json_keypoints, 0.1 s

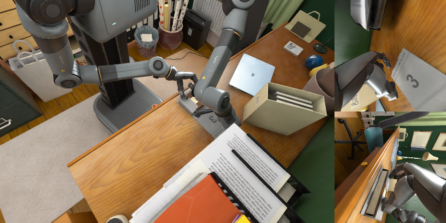R 391 107 703, 81 -11 -58, 20 97 11, 41, tips 17 7 117, 27 85 119, 6 44 75, -13 41 66. L 586 93 704, -11 59 -80, -95 18 26, 27, tips 17 -17 107, 27 -76 109, 6 -44 75, -13 -40 67. Base. Camera 567 -362 1378, -26 40 -88, 74 66 8
{"right": {"points": [294.3, 119.9, 773.1, 385.0, 77.6, 700.2, 397.4, 136.7, 706.6], "thumb": [16.9, 7.1, 117.2], "index": [27.2, 85.0, 118.8], "middle": [5.6, 43.6, 75.0], "ring": [-13.2, 40.7, 66.2]}, "left": {"points": [599.0, 22.3, 799.5, 563.6, 97.6, 710.0, 608.1, 89.4, 697.7], "thumb": [17.3, -16.6, 107.3], "index": [26.7, -76.3, 109.2], "middle": [5.6, -43.9, 75.0], "ring": [-13.1, -40.1, 66.7]}, "base": [0.0, 0.0, 0.000]}

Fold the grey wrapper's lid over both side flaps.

{"right": {"points": [297.3, 118.1, 763.2, 386.8, 75.1, 689.2, 399.6, 134.3, 695.3], "thumb": [23.9, 7.3, 117.3], "index": [27.2, 85.9, 119.3], "middle": [5.6, 43.7, 75.1], "ring": [-13.2, 40.7, 66.3]}, "left": {"points": [600.5, 22.6, 797.5, 564.7, 97.9, 708.0, 609.8, 89.6, 695.6], "thumb": [17.3, -17.0, 107.5], "index": [26.6, -76.9, 109.9], "middle": [5.6, -43.8, 75.3], "ring": [-13.1, -40.8, 66.2]}}
